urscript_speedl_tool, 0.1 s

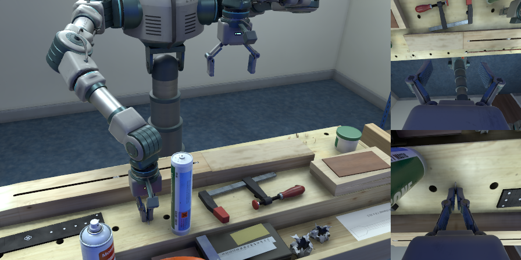R -102 707 754, 0 100 1, -94 0 -33, 4. L 103 390 933, 0 100 -3, -97 -1 -25, 96. Base. Camera 722, 2 51 86, 100 -3 0

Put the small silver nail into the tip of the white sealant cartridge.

speedl(in_tool([0.003, 0.000, -0.002, 0.00, 0.00, 0.00]), a=5) # right
rq_move(255) # right
speedl(in_tool([0.000, 0.000, 0.000, 0.00, 0.00, 0.00]), a=5) # left
rq_move(0) # left
set_base([0.000, 0.000, 0.00])
